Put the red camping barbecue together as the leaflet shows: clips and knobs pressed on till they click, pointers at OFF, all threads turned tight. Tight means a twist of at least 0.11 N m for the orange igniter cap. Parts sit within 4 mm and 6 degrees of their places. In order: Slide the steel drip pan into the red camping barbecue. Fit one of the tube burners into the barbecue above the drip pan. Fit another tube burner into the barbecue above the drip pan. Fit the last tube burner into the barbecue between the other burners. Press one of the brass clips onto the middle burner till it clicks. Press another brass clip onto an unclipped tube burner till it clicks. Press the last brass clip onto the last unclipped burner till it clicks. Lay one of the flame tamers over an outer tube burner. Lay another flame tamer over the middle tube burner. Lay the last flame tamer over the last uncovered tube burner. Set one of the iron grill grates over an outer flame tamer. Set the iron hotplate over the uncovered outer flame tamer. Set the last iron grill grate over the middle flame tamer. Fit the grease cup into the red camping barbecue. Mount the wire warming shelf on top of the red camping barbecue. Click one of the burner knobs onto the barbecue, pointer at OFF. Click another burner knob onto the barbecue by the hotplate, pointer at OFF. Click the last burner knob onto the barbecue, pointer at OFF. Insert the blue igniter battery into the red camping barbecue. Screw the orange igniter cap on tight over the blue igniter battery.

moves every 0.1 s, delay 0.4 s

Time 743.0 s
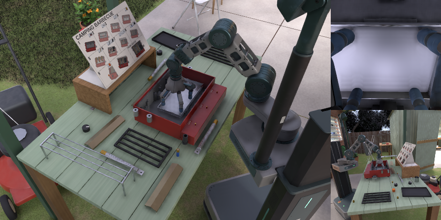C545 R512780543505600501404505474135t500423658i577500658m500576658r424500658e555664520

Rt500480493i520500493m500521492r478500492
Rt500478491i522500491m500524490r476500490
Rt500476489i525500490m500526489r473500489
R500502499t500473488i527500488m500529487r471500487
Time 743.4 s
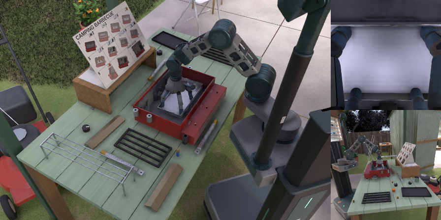C545 R512779543505600501403505474142t500419662i581500662m500580662r420500662e556664520

R498497495t500471487i529500487m500531486r468500486
R494492490t500469485i531500485m500533484r466500484
R489491483500500502500t500467483i534500483m500536482r464500482
R486495478499500503500t500465482i536500482m500538481r461500480
R486498478499500502500t500463481i538500480m500540479r459500478
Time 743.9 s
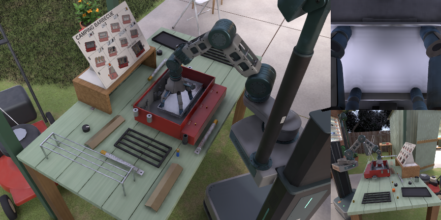C545 R512779542505600501403505474142t500419662i581500662m500580662r420500662e556664519

R488498482500500502500t500461479i540500478m500542477r457500476
R493498489t500459478i542500477m500544475r455500475
Rt500458477i544500475m500546473r453500473
Rt500457476i546500474m500549472r451500471
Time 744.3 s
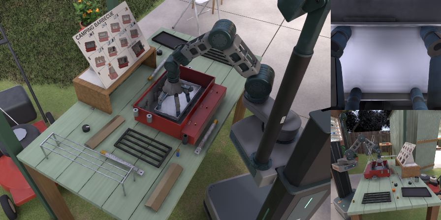C545 R506777533502600500403502474142t500419662i581500662m500580662r420500662e554662515

Ri547500472m500551470r449500469
Ri549500470m500552468r447500467
Ri551500467m500553466r446500465
R500502501i552500465m500554465
R499506501500499500500i553500465
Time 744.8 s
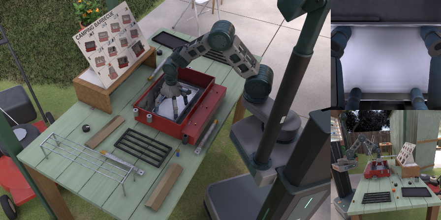C545 R505777531501600500403501474142t500419662i581500662m500580662r420500662e554662514

R499508501
R500509500
R501506500
hold
hold
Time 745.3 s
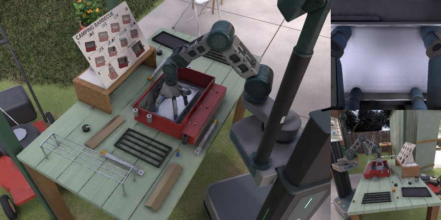C545 R505779531501600500404500474142t500419662i581500662m500580662r420500663e553663514

Rt500483490i522500487m500524487r476500487
Rt500497495i506500494m500507494r493500494
Rt500501496i501500495m500502495r497500495
Rt500506498i495500497m500497497r503500497
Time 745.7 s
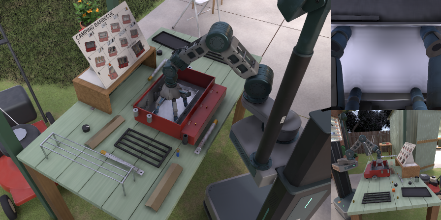C545 R505781531500600500404501473142t500419662i581500662m500580662r420500663e552664514

Rt500504500i499500499m500499499r500500499
Rt500505500i496500499m500497499r503500499
Rt500502500i498500500m500498500r502500500
Rt500516501i475500502m500477502r523500502
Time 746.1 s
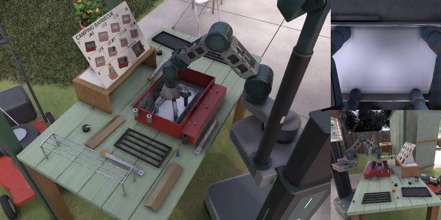C545 R505781531501600500404501473141t500420658i580500658m500580658r420500659e552664515

Rt500501500i498500500m500498500r501500500
Rr499500499
Rt500492499
hold
R500496500
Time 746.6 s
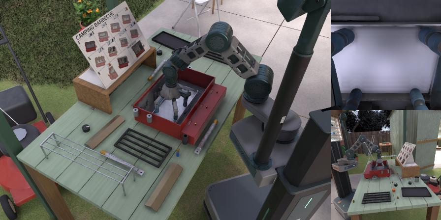C545 R505781531501600500404501474114t500433658i565500659m500566659r433500659e552664514

R500485500
R500472500
R500459500
R500451500
